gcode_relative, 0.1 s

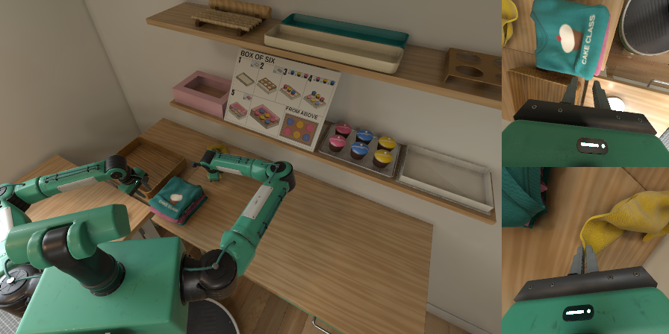R 683 -211 67, 29 -5 -96, 96 2 29, 5. L 525 90 187, 14 -19 -97, -81 54 -22, 30. Base. Camera -167 -319 1091, 66 -6 -75, -9 -100 0

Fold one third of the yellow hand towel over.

T1 G91 G1 X-0.2 Y0.7 Z0.3 A0.0 B0.0 C0.0 S6.8
T2 G91 G1 X-0.2 Y0.7 Z0.0
M100 (base) 1.5 -1.4 -1.3
